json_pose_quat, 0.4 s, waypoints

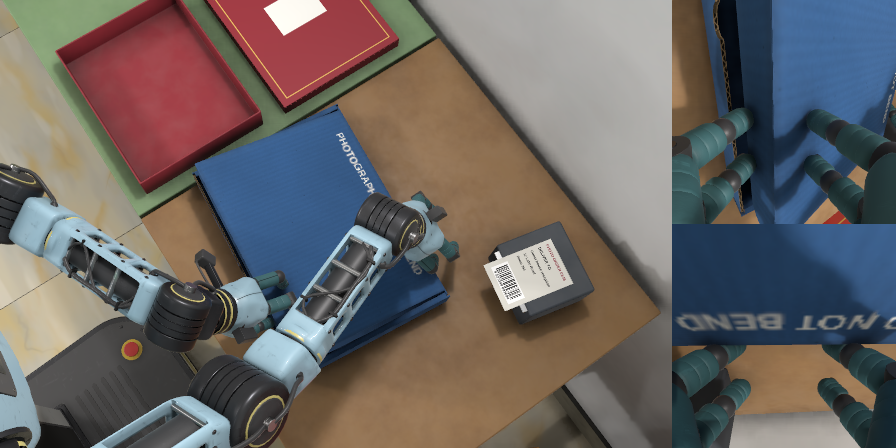R 676 -177 48, 44 -8 -90, 17 99 0, 50, tips 19 -33 131, 19 33 131, -19 33 131, -19 -33 131. L 412 -124 93, 53 -9 -84, 83 -14 54, 35, tips 19 23 131, 19 -28 132, -19 -28 132, -19 23 131. Base. Camera 331 -358 1221, 19 23 -95, 79 -61 1
{"right": {"position": [0.676, -0.177, 0.048], "rotation": [0.227, 0.084, 0.970, -0.019], "gripper": 0.050, "thumb": [0.019, -0.033, 0.131], "index": [0.019, 0.033, 0.131], "middle": [-0.019, 0.033, 0.131], "ring": [-0.019, -0.033, 0.131]}, "left": {"position": [0.412, -0.124, 0.093], "rotation": [0.217, 0.733, 0.619, 0.181], "gripper": 0.035, "thumb": [0.019, 0.023, 0.131], "index": [0.019, -0.028, 0.132], "middle": [-0.019, -0.028, 0.132], "ring": [-0.019, 0.023, 0.131]}, "base": [0.000, 0.000, 0.000]}

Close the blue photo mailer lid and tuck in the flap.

{"right": {"position": [0.675, -0.177, 0.046], "rotation": [0.225, 0.084, 0.971, -0.020], "gripper": 0.051, "thumb": [0.019, -0.034, 0.132], "index": [0.019, 0.034, 0.131]}, "left": {"position": [0.418, -0.125, 0.092], "rotation": [0.213, 0.734, 0.619, 0.179], "gripper": 0.016, "thumb": [0.019, 0.019, 0.130], "index": [0.019, -0.016, 0.129], "middle": [-0.019, -0.016, 0.129], "ring": [-0.019, 0.016, 0.129]}}
